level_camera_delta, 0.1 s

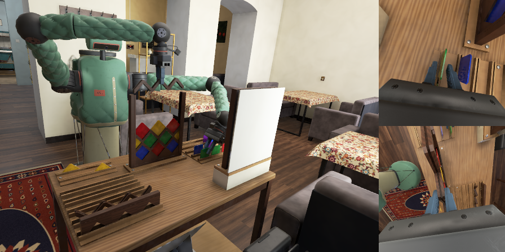R -125 135 1071, 3 100 3, 63 0 -78, 15. L 134 506 1146, -42 84 -34, -62 0 78, 24. Base. Camera 554, 2 31 95, 100 -8 0

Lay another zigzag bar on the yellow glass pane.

R500505501499500500485 L500500500 B500500500
